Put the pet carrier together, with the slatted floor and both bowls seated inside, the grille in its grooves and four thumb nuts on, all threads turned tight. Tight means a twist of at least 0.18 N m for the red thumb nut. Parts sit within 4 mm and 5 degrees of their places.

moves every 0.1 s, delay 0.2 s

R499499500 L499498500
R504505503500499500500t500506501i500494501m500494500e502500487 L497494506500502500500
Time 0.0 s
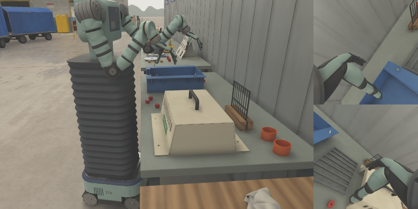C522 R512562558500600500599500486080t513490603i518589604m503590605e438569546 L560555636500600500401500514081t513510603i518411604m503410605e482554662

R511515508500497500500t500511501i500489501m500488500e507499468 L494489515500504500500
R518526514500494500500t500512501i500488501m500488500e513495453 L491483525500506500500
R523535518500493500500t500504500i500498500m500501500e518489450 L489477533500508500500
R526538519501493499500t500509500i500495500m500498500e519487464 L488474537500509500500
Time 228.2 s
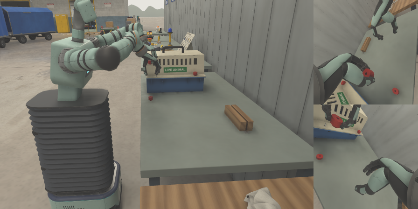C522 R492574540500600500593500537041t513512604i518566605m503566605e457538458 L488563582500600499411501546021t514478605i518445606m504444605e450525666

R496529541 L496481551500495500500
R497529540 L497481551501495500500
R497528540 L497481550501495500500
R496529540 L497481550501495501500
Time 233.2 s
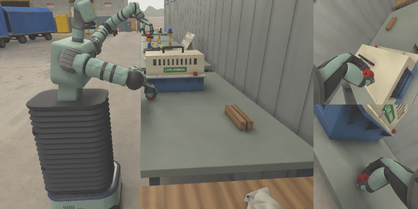C522 R488624586501600499593500537021t513521604i517555605m503555605e473571503 L481533662500600500402500521021t513478605i518445606m504444605e399522695

R499493499 L502499492
R499483499 L507500479500501500500
R500475499 L512500466
R500471498 L516501456501501500500e534496490
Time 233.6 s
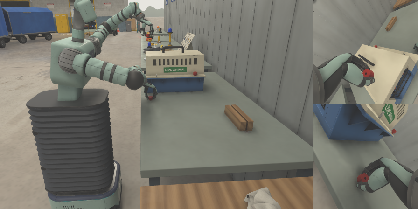C522 R487623586501600499593500537021t513521604i518555605m503555605e473571503 L482533661500600500402500521021t513478605i518445606m504444605e400522695

R501465495500498500500 L518502451500502500500
R503458490500496500500 L519502449500502499500
R504455482500494500500 L518503450500502499500
R507457475500492500500t500510498 L517502451500502499500
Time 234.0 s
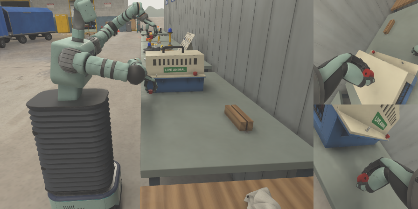C522 R488611585501600499592500538021t513521604i518555605m503555605e475563501 L490535643499600500403499523021t513478605i518445606m504444605e414520691

R509460470500489500500t500512497i500494498m500495498 L515501457500502500500
R511462467500488501500t500513497i500493498 L512501466
R511464465500488501500 L507500479500501499500
R511464465500488500500 L501499492
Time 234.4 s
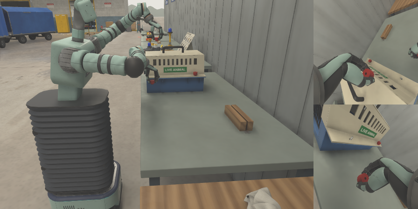C522 R492592575501600500587499550021t513521604i518555605m503555605e474552489 L499536623499600501403499526021t513478605i518445606m504444605e431518681

R511464466500487500500
R511465466500487500500
R512465465500488500500
R512465465499487500500
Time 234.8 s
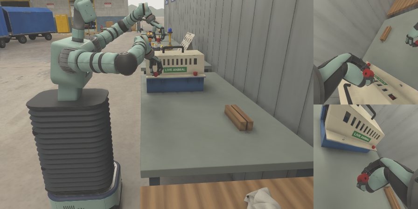C522 R497579562500600500577500564020t513521604i518554605m503554605e468545472 L501537618500600501404500527021t513478605i518445606m504444605e435518678

R511465466499487500500
R510466467500488500500
R509470471500490499500 Lt502485496m499505498
R507477478499492499500
